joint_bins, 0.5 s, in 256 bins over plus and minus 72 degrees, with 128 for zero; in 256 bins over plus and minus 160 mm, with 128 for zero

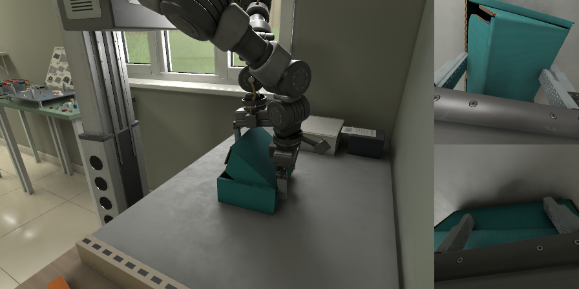R joints 69 8 -119 52 -41 7 -35, 578 -115 858, 4 21 -98, -7 -97 -22, 110. L joints 72 -11 -117 66 -60 -14 75, 482 -44 909, 12 -1 -99, 99 -9 12, 110. Torso joints 947. Base. Camera 625 -751 1224, -34 86 -39, 94 35 -3

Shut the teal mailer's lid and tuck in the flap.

129 128 128 129 128 128 128 255 133 132 134 161 114 111 155 173 128 128 128 128
